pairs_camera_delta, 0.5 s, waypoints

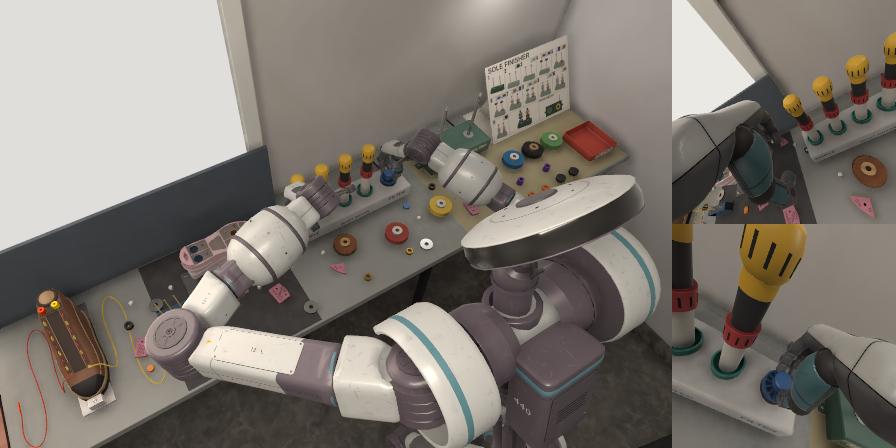R 190 -182 1736, -2 58 81, -47 -72 51, 25, tips 16 35 152, 34 81 154, 8 80 153. L -94 -21 1416, -1 58 82, 59 66 -47, 35, tips 24 -20 139, 23 -96 141, 9 -54 93. Base. Camera 1403, 1 -58 -81

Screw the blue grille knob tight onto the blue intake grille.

R: position x=-1 y=+0 z=-1 rotation rx=-0.3 ry=+13.7 rz=+18.4 grip=-18 thumb thumb_x=+18 thumb_y=+24 thumb_z=-7 index index_x=-3 index_y=-13 index_z=-4 middle middle_x=+0 middle_y=-8 middle_z=-3 | L: position x=+0 y=+0 z=+0 grip=+1 thumb thumb_x=+0 thumb_y=+0 thumb_z=+0 index index_x=+0 index_y=+0 index_z=+0 middle middle_x=+0 middle_y=+0 middle_z=+0 | base forward=+0 left=+0 turn_left=+0.0
